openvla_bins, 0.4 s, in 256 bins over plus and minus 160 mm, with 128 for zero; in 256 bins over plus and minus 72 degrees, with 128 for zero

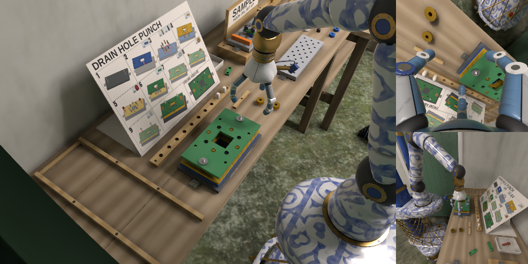R 168 -99 995, -3 66 75, -49 64 -59, 103, tips 0 -64 147, 49 28 147, -49 29 146. Base. Camera 768, 2 -67 -75

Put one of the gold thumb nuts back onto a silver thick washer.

150 102 167 128 125 124 129 128 137 128 119 123 128 137 122 128 128 128 128
